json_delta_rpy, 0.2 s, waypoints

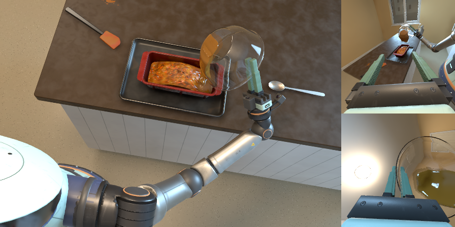R 503 -479 1189, 58 40 71, 49 52 -70, 10. L 348 201 1234, 44 -88 -16, -90 -44 -3, 80. Camera -8 -280 1995, 37 0 -93, 16 -99 6

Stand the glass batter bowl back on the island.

{"right": {"position": {"x": 0.0, "y": 5.0, "z": 5.0}, "rotation": {"roll": -0.4, "pitch": -0.9, "yaw": 0.0}, "grip": 0.00}, "left": {"position": {"x": -0.7, "y": 0.5, "z": 0.1}}}
